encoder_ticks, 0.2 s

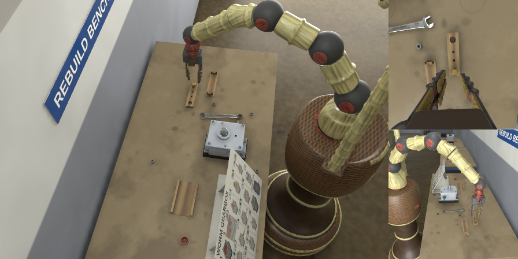R joints 0 42 27 64 0 48 -112, 744 3 90, 0 0 -100, 93 38 0, 40. Torso joints 328. Base. Camera 61 962 1465, 32 -43 -85, -84 -54 -4
2047,2521,2355,2771,2052,2589,771,40,328,0,0,2048

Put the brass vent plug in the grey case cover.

2046,2522,2355,2770,2050,2586,774,40,328,0,0,2048
